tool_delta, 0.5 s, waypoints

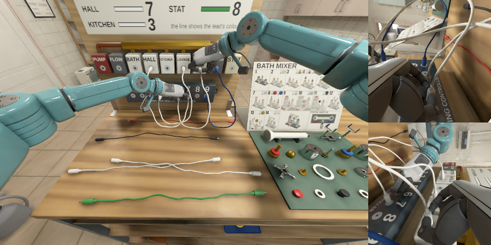R 63 174 521, -7 73 68, -100 -8 -2, 3, tips 19 34 107, 19 58 108, 6 45 62. L -24 303 521, 16 72 68, -98 20 2, 3, tips 18 -34 106, 18 -58 108, 6 -46 62. Base. Head 0 41. Camera 414, 0 66 75, 100 0 0

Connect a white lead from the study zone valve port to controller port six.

R495498506500500500498t502522486i504480486m500500500 L494502506500500500497t502479486i505520486m500500500 B500500500
